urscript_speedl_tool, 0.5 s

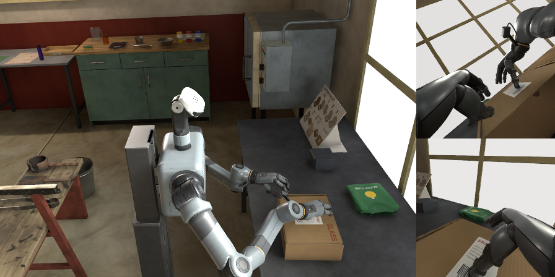R 408 1093 1294, 21 81 55, 95 -31 9, 96, tips 17 -13 122, 29 104 124, 6 107 125, -18 107 121. L 292 1075 1403, 67 70 -25, -66 71 24, 22, tips 17 -27 124, 25 -66 125, 6 -66 124, -14 -66 121. Base. Camera 1210, -2 48 87, 100 4 0

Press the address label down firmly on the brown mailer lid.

speedl(in_tool([-0.004, -0.002, 0.007, 0.00, 0.00, 0.00]), a=5) # right
rq_move(0) # right
set_thumb([0.000, 0.000, 0.000]) # right
set_index([0.000, 0.000, 0.000]) # right
set_middle([0.000, 0.000, 0.000]) # right
set_ring([0.000, 0.000, 0.000]) # right
speedl(in_tool([0.000, 0.000, 0.000, 0.00, 0.00, 0.00]), a=5) # left
rq_move(195) # left
set_thumb([0.000, 0.000, 0.000]) # left
set_index([0.000, 0.000, 0.000]) # left
set_middle([0.000, 0.000, 0.000]) # left
set_ring([0.000, 0.000, 0.000]) # left
set_base([0.000, 0.000, 0.000])
